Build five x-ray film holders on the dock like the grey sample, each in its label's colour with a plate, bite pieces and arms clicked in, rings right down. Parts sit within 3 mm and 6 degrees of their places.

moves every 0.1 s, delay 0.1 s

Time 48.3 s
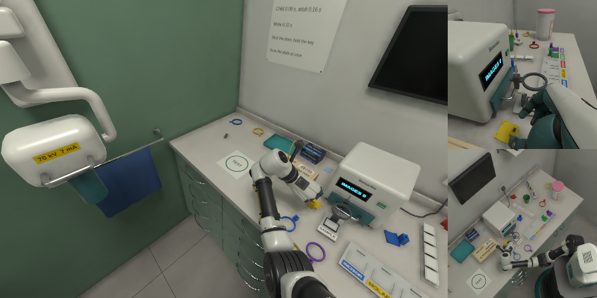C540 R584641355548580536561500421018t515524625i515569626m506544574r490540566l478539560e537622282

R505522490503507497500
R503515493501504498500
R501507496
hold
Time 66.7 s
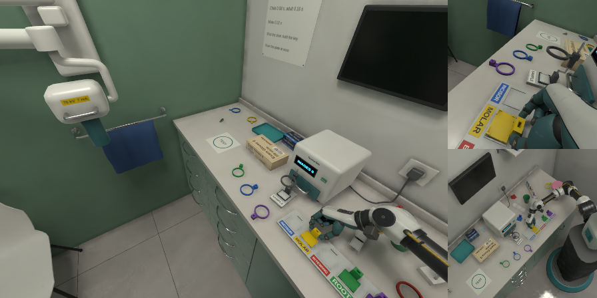C540 R583656324465593486449494586013t515528624i515567625m506544574r490540566l479539559e618593234

Rt500499500
Rt500503499
Rt501508498i501493498m500500498r500501498l500500499
Rt501513497i502490497m500500497r500500497l501500497
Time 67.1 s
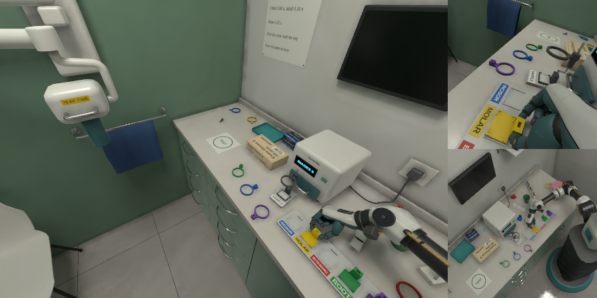C540 R583656324465593486449494586010t515529624i515565626m506544573r490540566l479539559e618593234

Rm500500497r500500497
R499495500t501513497i502489497m500500497r500500497l501501497
R499490500m500500497r500500497
R498485500t501512497m500500497r500500497l500500498
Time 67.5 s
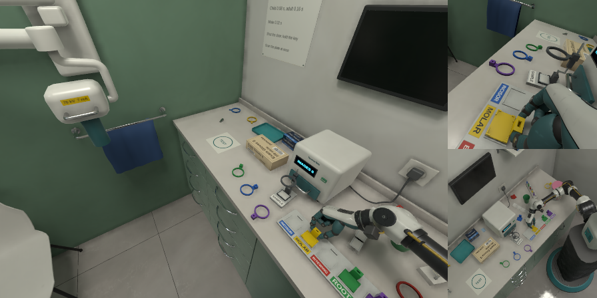C540 R583654324465593486449494586009t515531624i516565626m506544569r490540561l479540555e619591234

R498485500m500500497r500500497l500500498
R498490500
R499496500m500500497r500501497l500501498
hold
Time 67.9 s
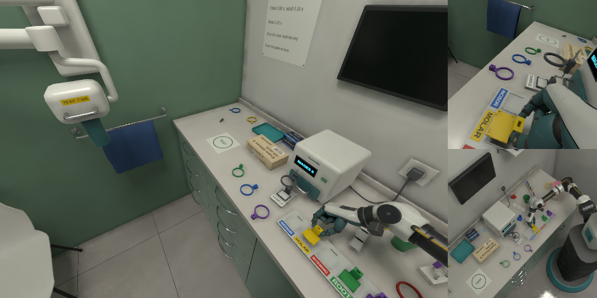C540 R583651324465593486449494586009t515531624i516565626m506544566r490540558l479540553e622585235

R499498501m500500497l500501498
hold
R498499504m500501498r500501499l500501499
R496499509500500499500
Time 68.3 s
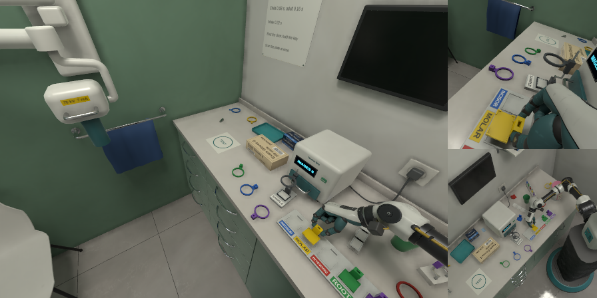C540 R583651324465593486449494586009t515531624i516565626m506544563r490541557l478541551e622585235

R492500515499500498500
R489501518499501498500t502512497r500502499
R489501515499501498500
hold
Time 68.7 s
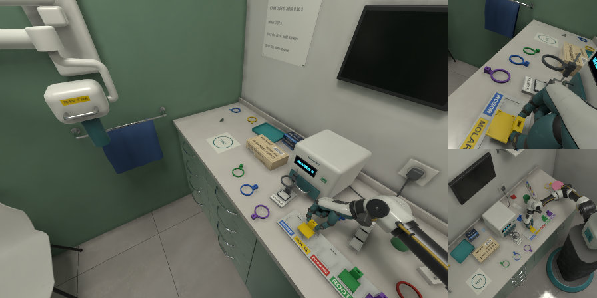C540 R579651331467593485450496586009t516531625i516565626m506545562r490543556l478542551e613601238

hold
hold
hold
hold
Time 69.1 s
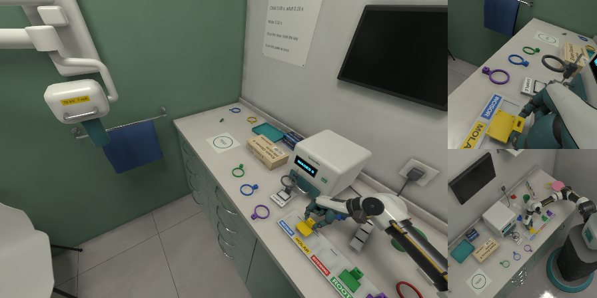C540 R579651331467593485450496587009t516531625i516565626m506545562r490543556l478542551e612602238

B497499500
B489495499
R499498499 B479490499
B473488499
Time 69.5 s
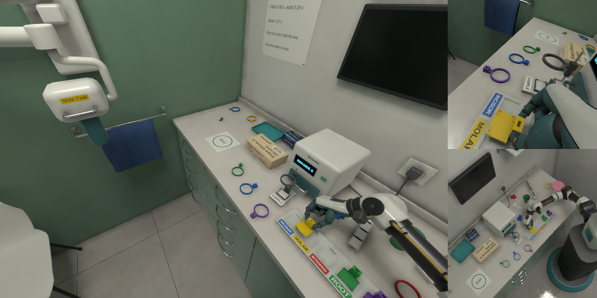C540 R580652330467593485450497587009t516531625i516565626m506545562r490543556l478542551e614602236

B474489498
B482492498
hold
hold
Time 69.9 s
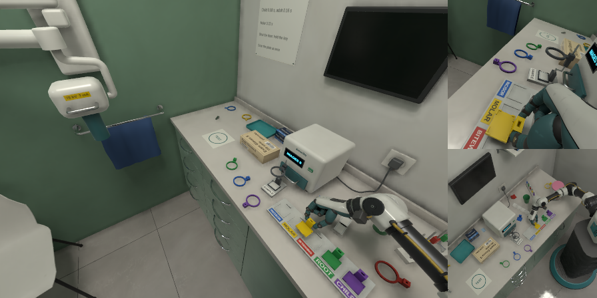C539 R578651332467593486450495586009t516531625i516565626m506545562r490543556l478542551e611603242

hold
hold
hold
hold
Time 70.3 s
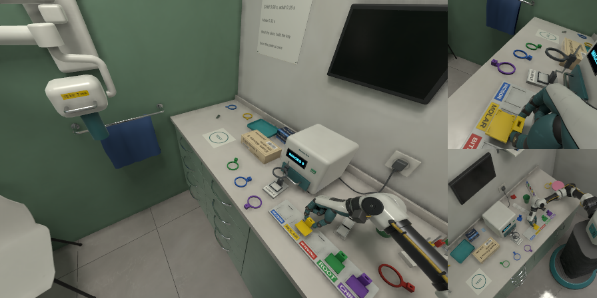C540 R579651330467593485450497587009t516531625i516565626m506545562r490543556l478542551e613603237

hold
hold
hold
hold
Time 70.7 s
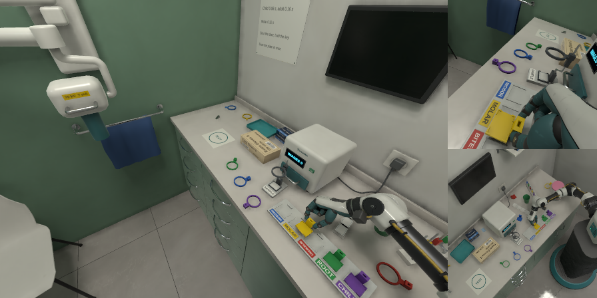C539 R579651331467593485450496587009t516531625i516565626m506545562r490543556l478542551e612602239

R495502507500500498500
R492504513500499497500
R490505515500499497500
R491505513500500497500
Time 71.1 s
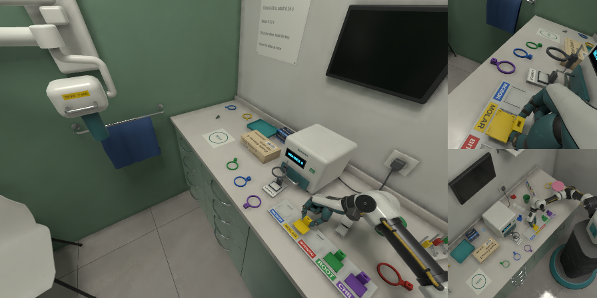C540 R577653335470594485449498586009t516531625i516565626m506545562r490543556l478542551e606610243

R494503507
R497500502500500499500
hold
hold
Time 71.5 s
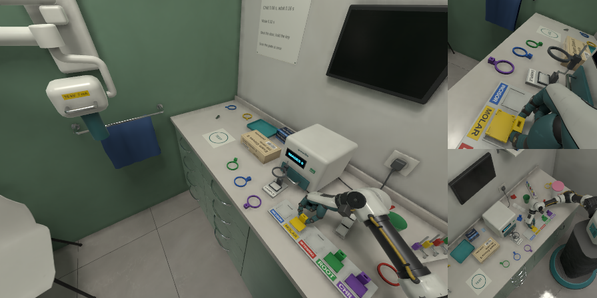C540 R576654337472595485449499586009t516531625i516565626m506545562r490543556l478542551e602614245

hold
hold
R500501499500500499500
R501503499
R501503500500500499500
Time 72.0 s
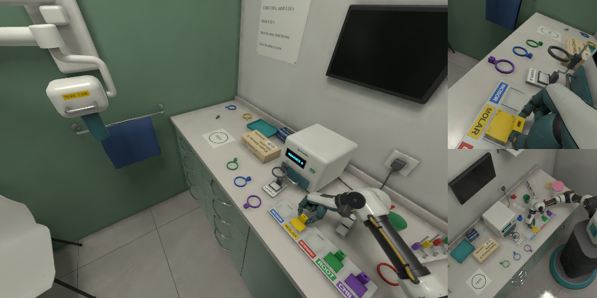C540 R576655337472595485449499586009t516531625i516565626m506545562r490543556l478542551e602614244

R501501501
R500501501
R499502500
hold
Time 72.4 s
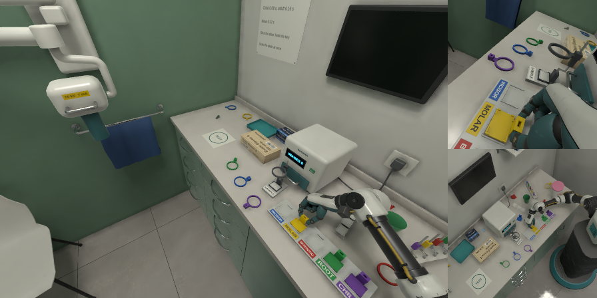C540 R577656337473595485449499586009t516530625i516564626m506545562r490543556l478542551e602614245

hold
R499498500
R498495500
R497494499
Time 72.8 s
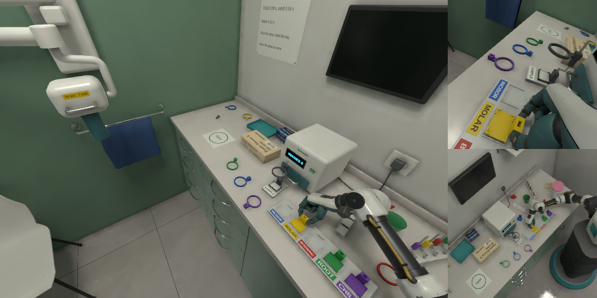C540 R577656337473595485449499586009t516530625i516564626m506545562r490543556l478542551e602614245

R497494499
R498495499
hold
hold
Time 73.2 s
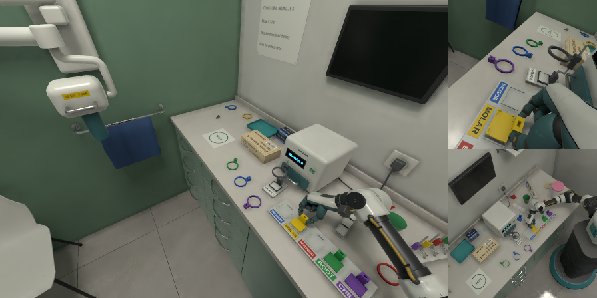C540 R576654337473595485449499586009t516531625i516565626m506545562r490543556l478542551e603613244

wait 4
R499501500
R499503500
R500503501
R500501501
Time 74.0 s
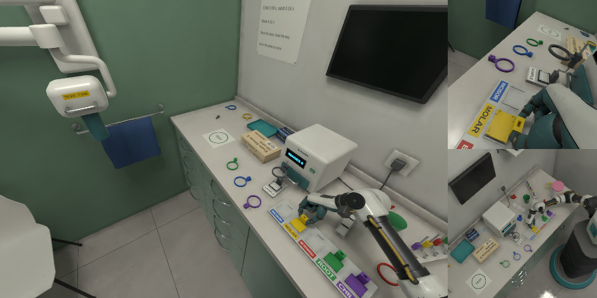C540 R576656337473595485449499586009t516531625i516564626m506545562r490543556l478542551e602614244

R500501501
R499502500
hold
hold
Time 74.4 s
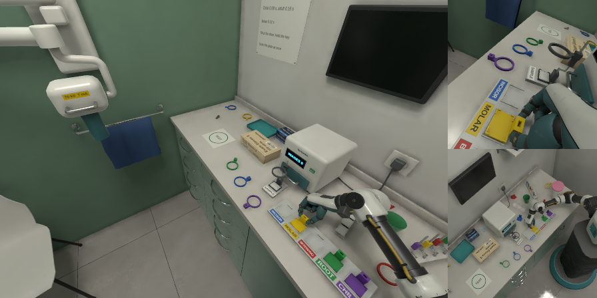C540 R577656337473595485449499586009t516531625i516564626m506545562r490543556l478542551e601614245

R498498500
R498495500
R498494499
R498494499
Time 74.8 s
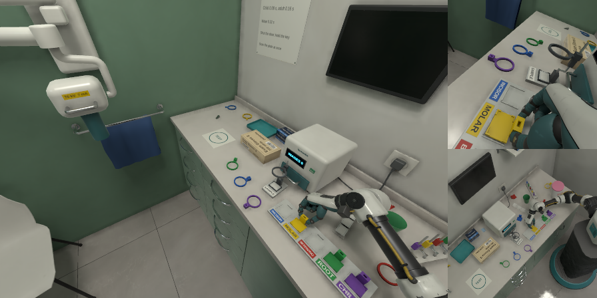C540 R577655337473595485449499586009t516531625i516565626m506545562r490543556l478542551e602614245

R498496499
hold
hold
hold
R499498500500500501500
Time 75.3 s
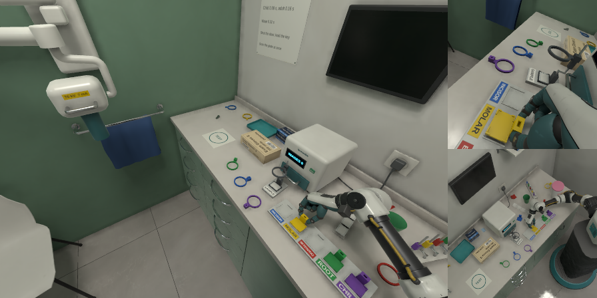C540 R576654337473595485449499586009t516531625i516565626m506545562r490543556l478542551e603613244

hold
hold
hold
R498500500
R499502500
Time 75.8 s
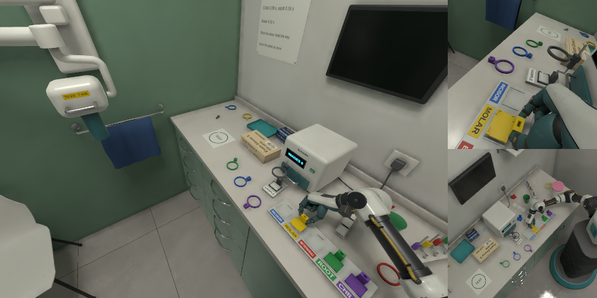C540 R576655337472595485449499586009t516531625i516565626m506545562r490543556l478542551e603613244

R500503500
R500502501
R500501501
R499502500
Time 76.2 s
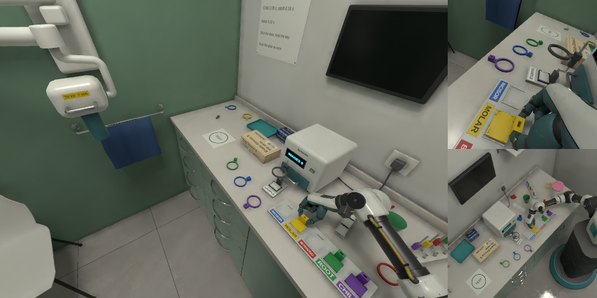C540 R577656337472595485449499586009t515530625i516564626m506545562r490543556l478542551e602614245

hold
hold
hold
R498498500
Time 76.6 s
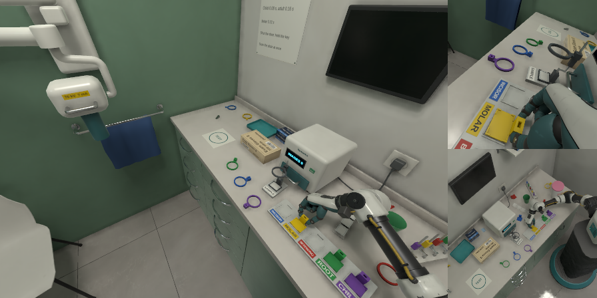C540 R577656337472595485449498586010t515530625i516564625m506545562r490543556l478542551e602614245

R498495500
R498494499
R498494499
R498495499
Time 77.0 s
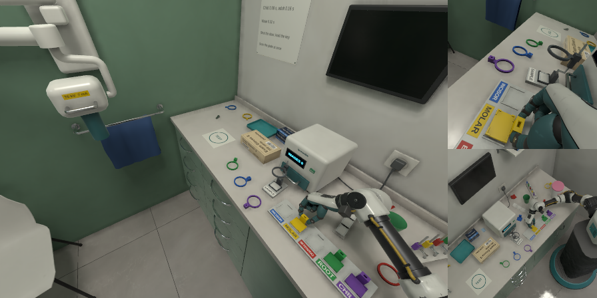C540 R576655337472595485449499586010t515530625i516564625m506545562r490543556l478542551e603613244

R498497500501500500500
hold
hold
hold
R499499500498501499500
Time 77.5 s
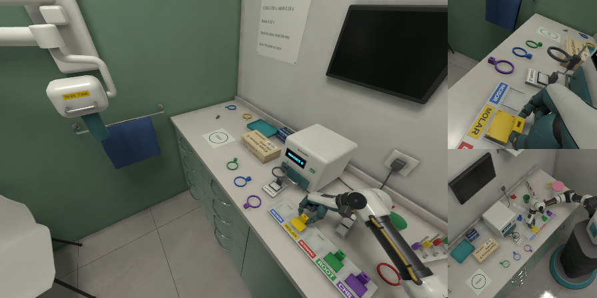C540 R576654337472595486449498586010t515530625i516564625m506545562r490543556l478542551e603613244

hold
R498498500498501499500
hold
hold
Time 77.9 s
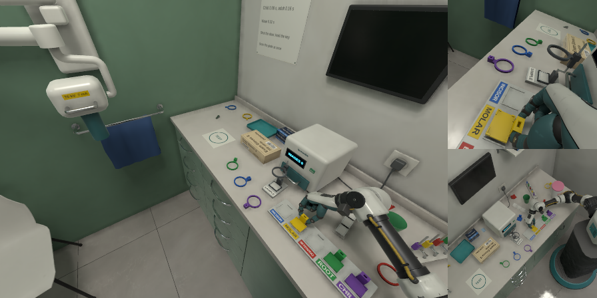C540 R576654337473595483451501587010t516530625i516564625m506545562r490543556l478542551e602614245

hold
R499502500t503513496i501489497
R500504500
R500503500
R500501500
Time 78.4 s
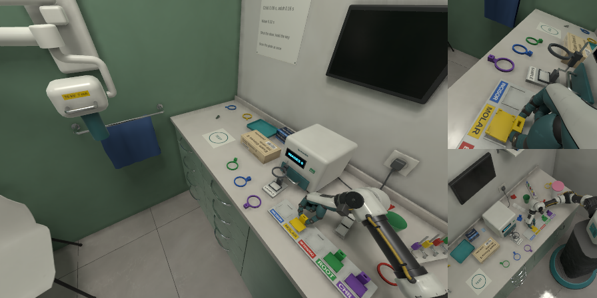C540 R576655337473595483450501587009t517531625i515565626m506545562r490543556l478542551e601614245

R500502500t500512497
R499502500
R499502500
hold
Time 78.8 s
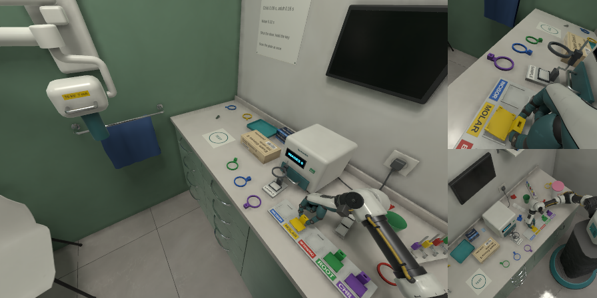C540 R577656337473595484450501587010t517530625i515564625m506545562r490543556l478542551e601615245

hold
R499499500
hold
hold
